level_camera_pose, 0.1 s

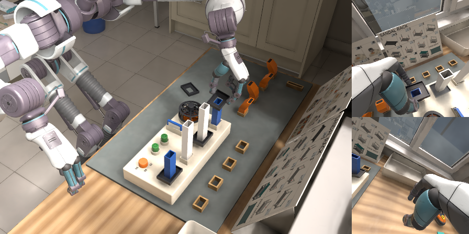R -279 841 665, -1 100 0, 67 0 -75, 45, tips 22 26 153, 30 90 155, 6 91 155. L 174 862 1046, -31 95 -10, -81 -21 55, 32, tips 22 -19 153, 22 -86 155, 9 -56 79. Base. Camera 1077, 1 68 73, 100 -1 0
R430710416499600500567500425045t500500500i500500500m500500500 L544715511469595490419479555032t500500500i500500500m500500500 B500500500

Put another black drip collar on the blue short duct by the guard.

L543716513470594486419482556017t502488499i501510498m500501500
